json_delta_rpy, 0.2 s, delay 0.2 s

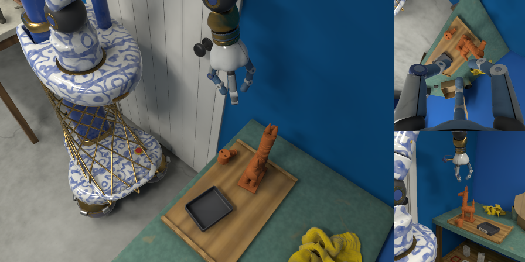R 553 205 326, 24 10 -96, 90 34 26, 40, tips 0 -28 146, 24 14 146, -24 14 146. Camera 899 -218 883, -44 39 -80, 62 78 4

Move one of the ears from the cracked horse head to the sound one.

{"arm": {"position": {"x": 27.6, "y": 15.0, "z": -5.7}, "rotation": {"roll": 1.0, "pitch": -0.3, "yaw": 0.5}, "grip": 0.20, "thumb": {"thumb_x": 0.0, "thumb_y": 2.6, "thumb_z": 0.0}, "index": {"index_x": -2.3, "index_y": -1.6, "index_z": 0.0}, "middle": {"middle_x": 2.3, "middle_y": -1.6, "middle_z": 0.0}}}
